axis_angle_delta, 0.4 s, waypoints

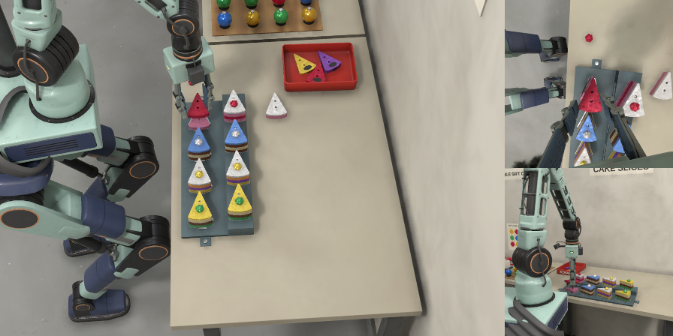R 326 -62 77, 1 0 -100, 98 20 1, 47. Base. Camera 248 -1153 1365, 11 56 -82, 98 -21 -2

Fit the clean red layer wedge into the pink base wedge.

position: 0.0 -0.1 -2.4; gripper: 4.3
base: 0.0 0.0 0.0
